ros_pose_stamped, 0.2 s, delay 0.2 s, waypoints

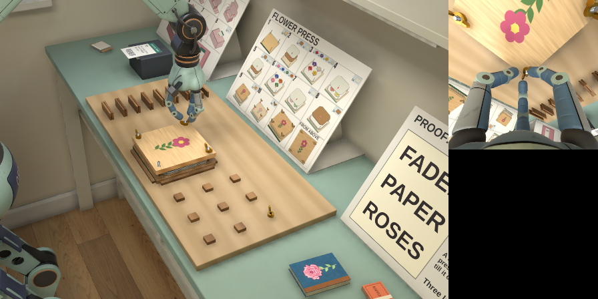R 510 13 896, -1 1 -100, -33 94 1, 20, tips 0 -18 147, 16 9 147, -16 9 147. Base. Camera 161 -1090 1632, 31 75 -59, 93 -36 3
pose: {position: {x: 0.5100, y: 0.0134, z: 0.8965}, orientation: {x: 0.170, y: -0.985, z: -0.005, w: 0.004}}
gripper: {position: 0.0200}
thumb: {thumb_x: 0.0000, thumb_y: -0.0175, thumb_z: 0.1465}
index: {index_x: 0.0158, index_y: 0.0092, index_z: 0.1468}
middle: {middle_x: -0.0161, middle_y: 0.0085, middle_z: 0.1467}
base: {forward: 0.0000, left: 0.0000, turn_left: 0.000}

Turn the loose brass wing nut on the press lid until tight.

pose: {position: {x: 0.5147, y: 0.0169, z: 0.8849}, orientation: {x: 0.535, y: -0.845, z: -0.004, w: 0.002}}
gripper: {position: 0.0202}
thumb: {thumb_x: 0.0000, thumb_y: -0.0181, thumb_z: 0.1463}
index: {index_x: 0.0157, index_y: 0.0091, index_z: 0.1465}
middle: {middle_x: -0.0159, middle_y: 0.0085, middle_z: 0.1468}
base: {forward: -0.0005, left: -0.0003, turn_left: 0.000}
